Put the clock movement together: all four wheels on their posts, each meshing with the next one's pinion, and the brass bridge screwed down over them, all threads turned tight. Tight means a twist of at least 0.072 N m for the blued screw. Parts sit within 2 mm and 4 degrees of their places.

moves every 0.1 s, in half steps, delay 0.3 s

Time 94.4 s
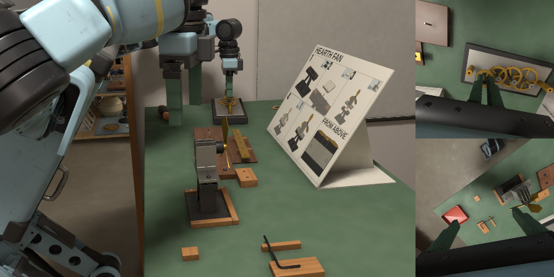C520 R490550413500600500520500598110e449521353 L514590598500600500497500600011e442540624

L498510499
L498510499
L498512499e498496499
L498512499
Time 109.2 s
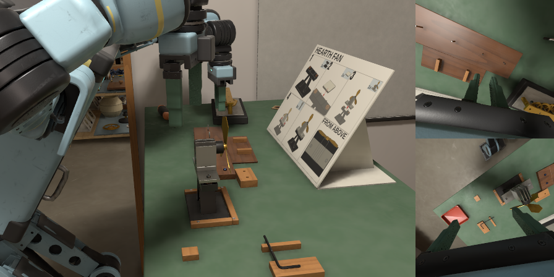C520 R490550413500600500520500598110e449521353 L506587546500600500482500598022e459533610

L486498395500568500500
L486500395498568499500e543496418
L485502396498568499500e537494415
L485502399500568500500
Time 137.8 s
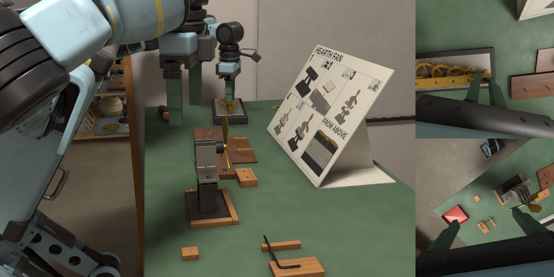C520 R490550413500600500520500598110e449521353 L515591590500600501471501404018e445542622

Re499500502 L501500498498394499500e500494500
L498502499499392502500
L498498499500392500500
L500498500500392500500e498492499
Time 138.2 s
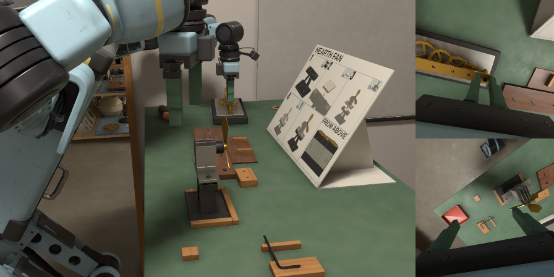C520 R490550413500600500520500598110e449521353 L515592590500600500526500403018e445541622

L500500500500392500500
L500500500500392500500
L500500500500392500500e501496498
L500500500500392500500
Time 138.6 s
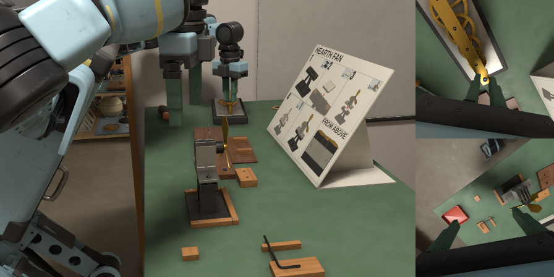C520 R490550413500600500520500598110e449521353 L515591590500600500588500453018e445540622

L500500500500392500500
L500502500500392500500e497494500
L500500500498392499500
L500498500498392499500
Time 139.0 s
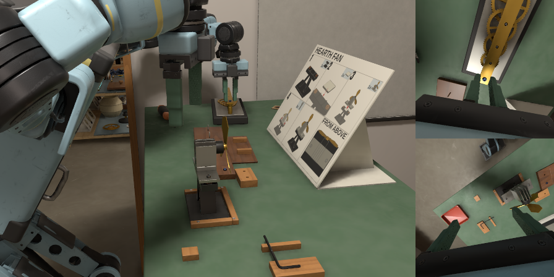C520 R490550413500600500520500598110e449521353 L515591590500600501594500533018e445540622

L500500500499392502500e501498498
L500500500499392502500
L500500500500392500500e497492500
L500500500500392500500
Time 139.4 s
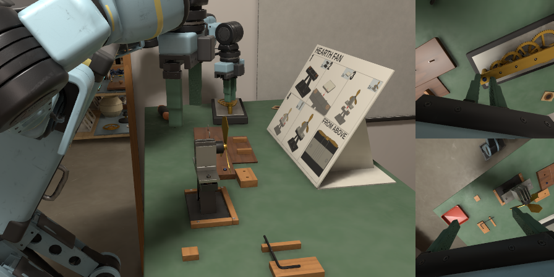C520 R490550413500600500520500598110e449521353 L515591590500600500540500592018e445539622

L500500500500392500500
L500500500500392500500e501496498
L500500500500390500500
L500500500500392500500e497494500
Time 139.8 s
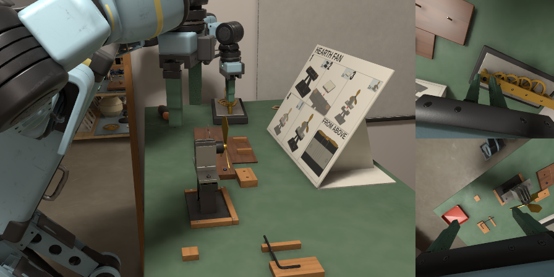C520 R490550413500600500520500598110e449521353 L515591590500600500460500592018e445538622

L499500502500392500500
L500498500498392499500
L500500500498392499500e497492500
L500502500500392500500
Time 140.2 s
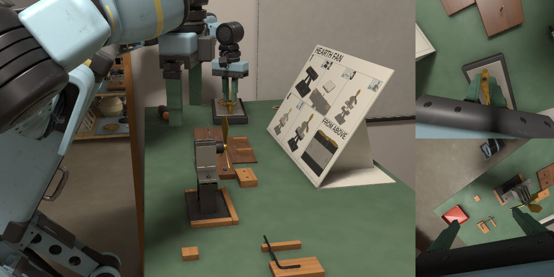C520 R490550413500600500520500598110e449521353 L515591590500600501405500532018e445537622

L501500498500392500500
L500500500500400500500e501496498
L500500500500438500500
L500500500500478500500
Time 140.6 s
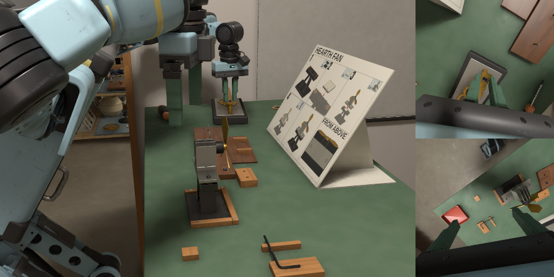C520 R490550413500600500520500598110e449521353 L515591590500600500408500462018e445536622

hold
hold
L500500500500500500481
hold
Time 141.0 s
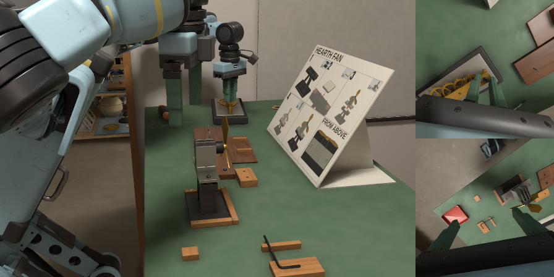C520 R490550413500600500520500598110e449521353 L515591590500600500429500430018e445535622

hold
hold
L502500501500508500500
L502500501500546500500
L502500501500586500500e500500500
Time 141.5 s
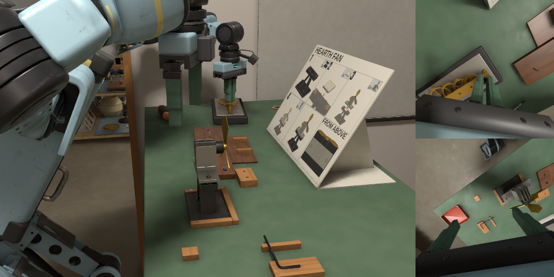C520 R490550413500600500520500598110e449521353 L515591590500600500429500430008e445535622

L502500501500604500500
L502500501501608498500
L502500501501610498500e499504502
L502500501500610500500
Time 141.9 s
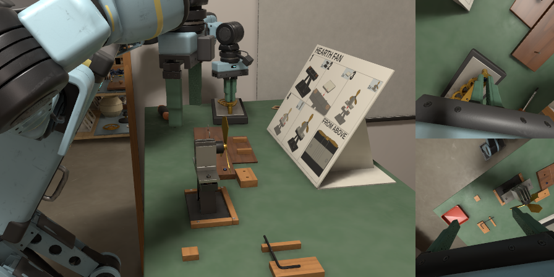C520 R490550413500600500520500598110e449521353 L515591590500600500406500467007e445536622

L502500501500608500500
L502500501500608500500e500500500
L502500501500608500500
L502500501500608500500
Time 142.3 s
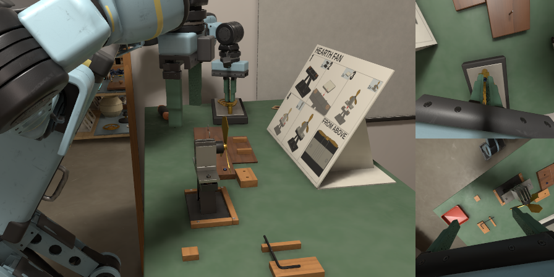C520 R490550413500600500520500598110e449521353 L515591590500600500417500556007e445537622

L502500501501608498500
L502500501501608498500e500500500
L502500501500608500500
L502500501500608500500
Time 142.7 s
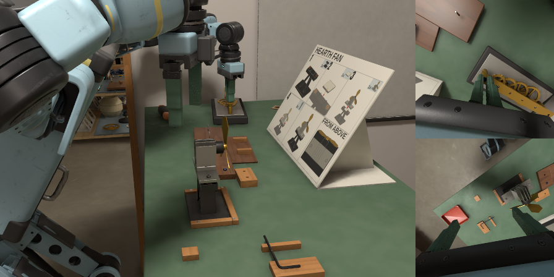C520 R490550413500600500520500598110e449521353 L515591590500600500484500599007e445539622

L502500501500608500500e500502500
L502500501501608498500
L502500501501608498500
L502500501500608500500e501498498
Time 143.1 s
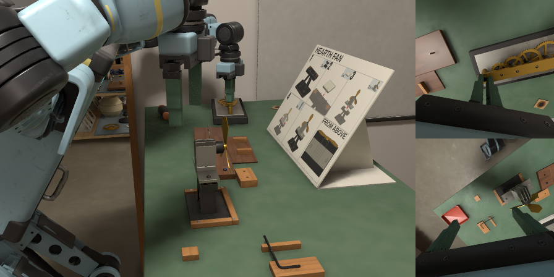C520 R490550413500600500520500598110e449521353 L515592590500600500562500578007e445539622

L502500501500608500500
L502500501501608498500
L502500501501608498500
L500500500501608498500e500502500
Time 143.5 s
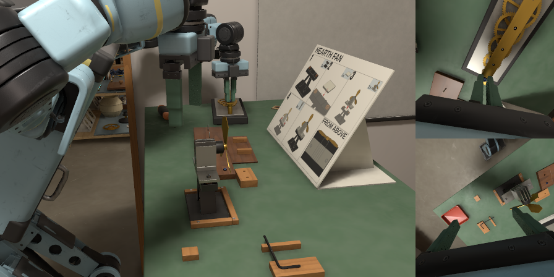C520 R490550413500600500520500598110e449521353 L515592590500600500598500518007e445539622

L500500500500608500500
L500500500500608500500
L502500501500610500500e500500497
L502500501500610500500
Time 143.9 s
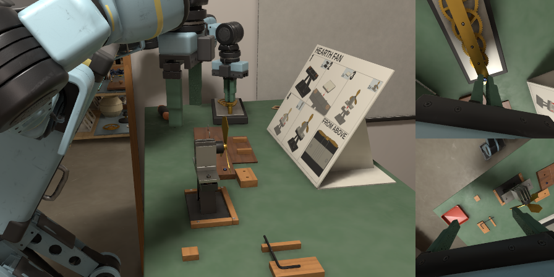C520 R490550413500600500520500598110e449521353 L515592590500600500573500432007e445541622

L502500501501608498500
L500500500501600498500e499500502
L500498500500562500500
L502498501500522500500
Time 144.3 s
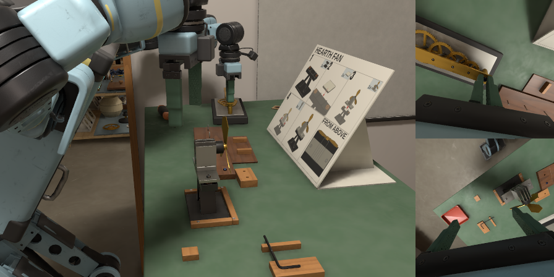C520 R490550413500600500520500598110e449521353 L515592590500600500499500400007e445542622

hold
hold
L502498501500498500511
hold
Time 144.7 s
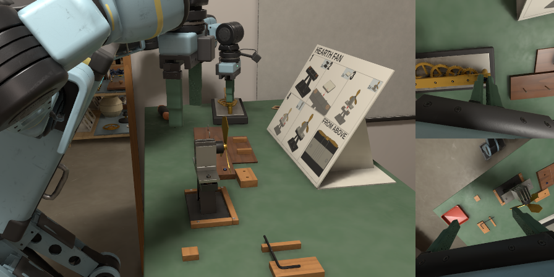C520 R490550413500600500520500598110e448520353 L515592590500600500471500404007e445541622

L500500500
hold
L500500500500494500500
L500500500500460500500
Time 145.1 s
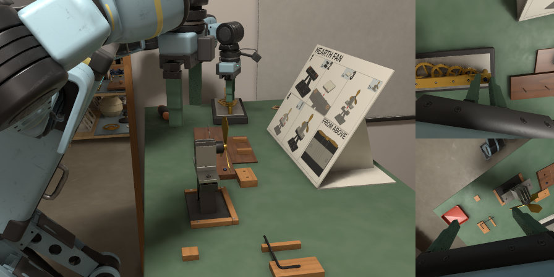C520 R490550413500600500520500598110e448520353 L515591590500600500472500404018e445541622

L500500500500422500500
Re499500502 L500500500500406500500e499494502
Re503508500 L500500500500406500500
L498498499500406500500
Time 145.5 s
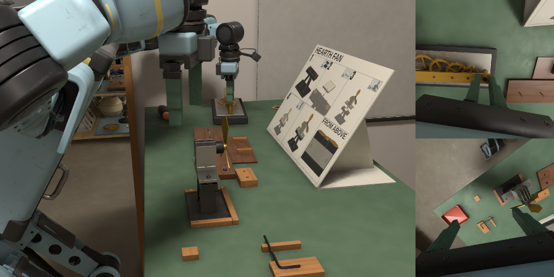C520 R490550413500600500520500598110e448520353 L515591590500600500502500400018e445541622

L500498500500404500500
L500500500500404500500e497494500
L500500500500404500500
L500500500500404500500
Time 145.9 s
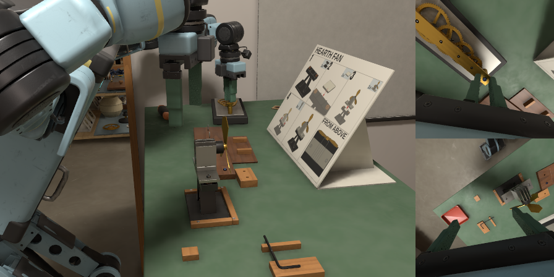C520 R490550413500600500520500598110e449521353 L515591590500600500568500427018e445541622

L500502500500404500500e497496500
L500500500500404500500
L500498500500404500500
L500500500500406500500
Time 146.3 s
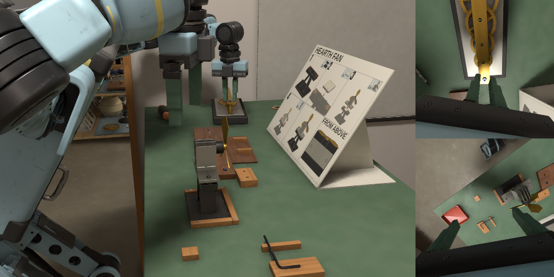C520 R490550413500600500520500598110e449521353 L515591590500600500600500491018e445540622

L500500500500406500500e501496498
L500500500500404500500
L500500500498410499500e497492500
L499500502498444499500
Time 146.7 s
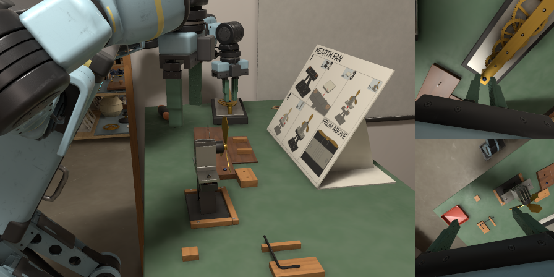C520 R490550413500600500520500598110e449521353 L515591590500600501581499559018e445539622

hold
L500500500
hold
L501500498499500502481
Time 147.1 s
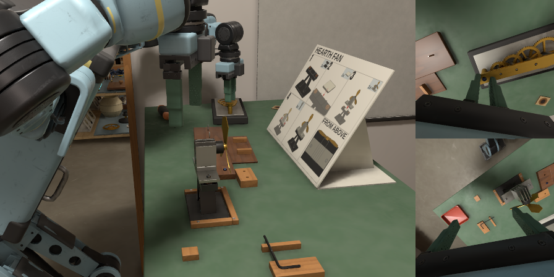C520 R490550413500600500520500598110e449522353 L515591590501600500548499588018e445538622

L500500500
hold
hold
L500500500501508498500
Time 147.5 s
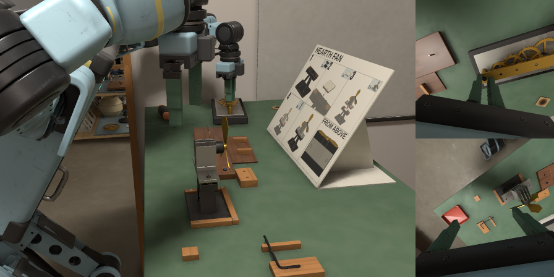C520 R490550413500600500520500598110e449522353 L515591590500600500548500588008e445538622

L500500500503546500500
L500500500502586501500
L502502501500604500500e500500500
L502502501500606500500
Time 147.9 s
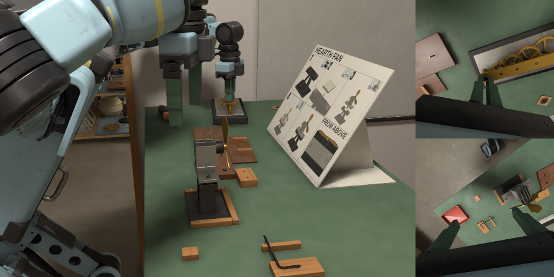C520 R490550413500600500520500598110e449522353 L515591590500600501561499579008e445539622

L500500503500606500500
L500500503500608500500
L502500501501608498500e501498498
L502500501501608498500
